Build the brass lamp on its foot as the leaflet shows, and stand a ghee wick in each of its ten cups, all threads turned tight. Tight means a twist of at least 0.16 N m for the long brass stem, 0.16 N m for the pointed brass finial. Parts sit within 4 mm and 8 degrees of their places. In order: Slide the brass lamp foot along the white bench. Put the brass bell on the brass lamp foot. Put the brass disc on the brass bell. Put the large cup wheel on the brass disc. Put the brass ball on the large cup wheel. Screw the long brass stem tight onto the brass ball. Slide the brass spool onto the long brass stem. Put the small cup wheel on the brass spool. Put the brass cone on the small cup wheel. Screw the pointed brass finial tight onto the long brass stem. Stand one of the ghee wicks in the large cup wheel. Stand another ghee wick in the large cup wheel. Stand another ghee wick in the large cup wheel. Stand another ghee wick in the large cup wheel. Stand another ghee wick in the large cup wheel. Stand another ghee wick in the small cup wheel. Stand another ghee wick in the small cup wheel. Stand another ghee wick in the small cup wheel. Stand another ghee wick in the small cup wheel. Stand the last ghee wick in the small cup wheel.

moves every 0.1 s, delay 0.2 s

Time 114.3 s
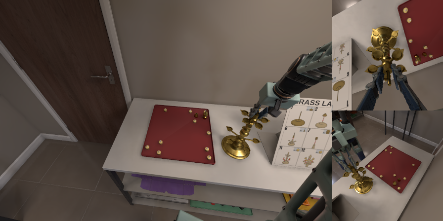C544 R605609358511594533404500530036e556504270

hold
hold
R500492500
R500483501500499500500
R502477506500497500500
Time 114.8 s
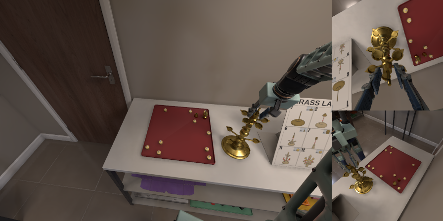C544 R605608358510594533404500530037e555503270

R505476513500494500500
R509483524500492500500
R511493533500491500503e509512528
R504506538500490500500
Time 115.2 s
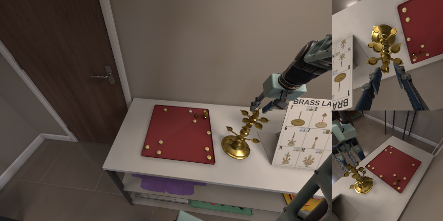C544 R607599362509594534403501524037e557504272

R493516538500490500500
R483524536501489500500
R475530535501488500500
R470533533501487500500
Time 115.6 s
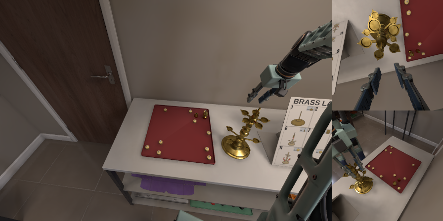C544 R607603378503594533400500509040e561511286

R467534531501487500500
R467534528501487500503
R465535527501487500500
R465535527501487500500
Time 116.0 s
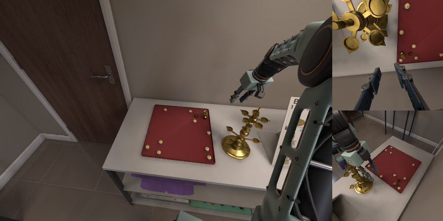C544 R594617393496594534401500489040e563519297

R465536525500487500500
R466536525500487500500
R466536525501487500500
R466537524501487500500
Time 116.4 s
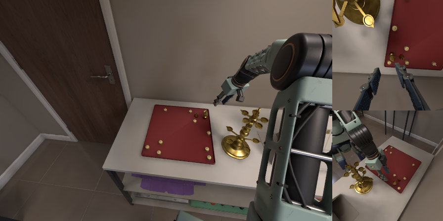C544 R580633404490594532405500470043e563530309

R468537523501488500503
R472537521501488500500
R476535517501489500500
R485527511501492500500
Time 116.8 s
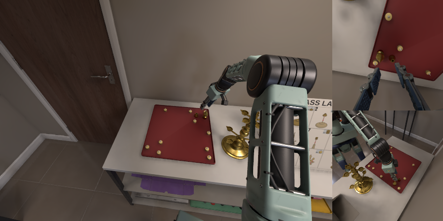C544 R565649415484594530412500452046e562544320

R493516506501496500500
R498508502500498500500
R499505501
hold
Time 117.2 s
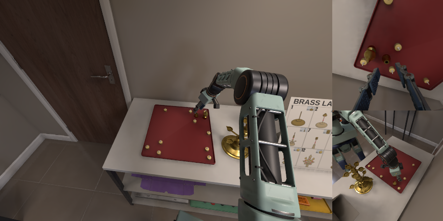C544 R560659420481594528418501443046e562552324

hold
hold
hold
R500506500
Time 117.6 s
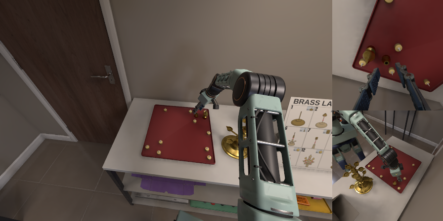C544 R559660420481594528418500442046e562553324

R500512500
R500518500
R500520500
R500519499
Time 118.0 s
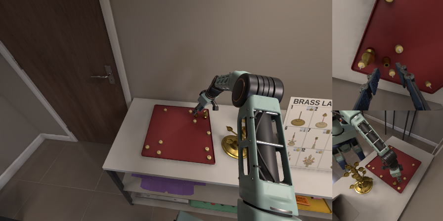C544 R560665420481594528418500442046e562555325

R500514500
R500507500
R500503500
hold
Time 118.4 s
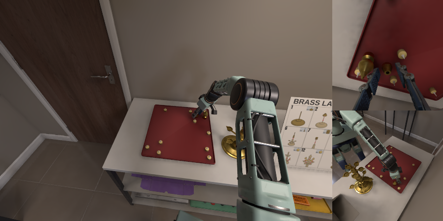C544 R559671420481594528418500442046e562559327

R500500500500500500460
R500500500500500500460
R500500500500500500460
R500500500500500500464
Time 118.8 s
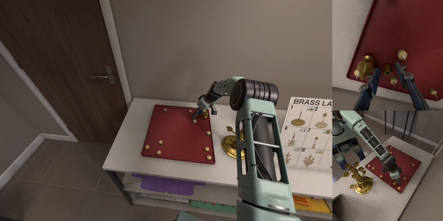C544 R560671420481594528418500442035e563559327

hold
hold
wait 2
R500492500
R501483499e497488496
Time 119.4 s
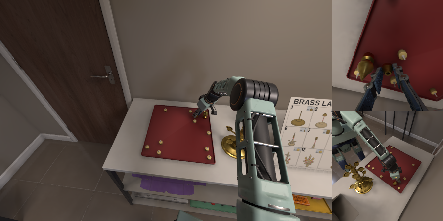C544 R560671420481594528418500442029e563559327

R503470497500502500500e496478492
R505461494500505501500e496470488
R509455489500507500500e497463482
R513453483500507500500e499460477
